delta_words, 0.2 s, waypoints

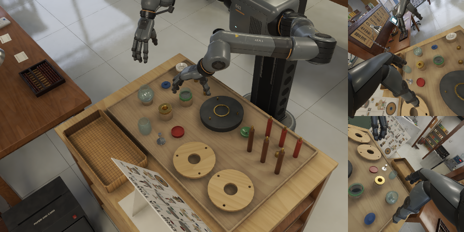R -186 902 1153, -1 100 0, -42 0 -91, 96, tips 17 -13 122, 29 106 123, 6 107 125, -18 107 121. L -10 902 910, -1 100 -1, 91 0 -42, 96, tips 17 13 122, 29 -106 123, 6 -107 125, -18 -107 121. Base. Camera 1173, -7 75 65, 100 9 0

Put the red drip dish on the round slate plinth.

R near 1 ccw 1t500500500i500500500m500500500r500500500 L right 0 tipaway 1 tipright 1 B512500500
